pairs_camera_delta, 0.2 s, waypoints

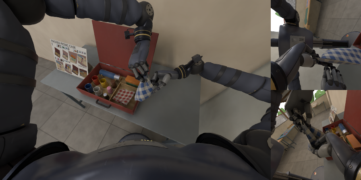R 86 -3 435, -55 83 -4, -80 -51 32, 0, tips 15 38 125, 24 52 126, 7 51 126, -10 40 66, -22 39 60. L 39 -51 383, 45 74 50, 63 -66 41, 0, tips 12 -41 124, 23 -46 124, 7 -53 126, -10 -43 56, -22 -42 51. Base. Head -3 58. Camera 726, 0 -53 -85

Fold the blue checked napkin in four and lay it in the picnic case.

R: position x=+0 y=+0 z=+0 grip=+1 thumb thumb_x=+0 thumb_y=+6 thumb_z=-1 index index_x=+0 index_y=-5 index_z=-2 middle middle_x=+0 middle_y=-5 middle_z=-1 ring ring_x=+0 ring_y=+0 ring_z=+0 little little_x=+0 little_y=+0 little_z=+0 | L: position x=+0 y=+0 z=+0 thumb thumb_x=+8 thumb_y=-36 thumb_z=-19 index index_x=-6 index_y=+15 index_z=-8 middle middle_x=-3 middle_y=+20 middle_z=-12 ring ring_x=-1 ring_y=+0 ring_z=+0 little little_x=+1 little_y=+1 little_z=+1 | head pan=+0.0 tilt=-0.1
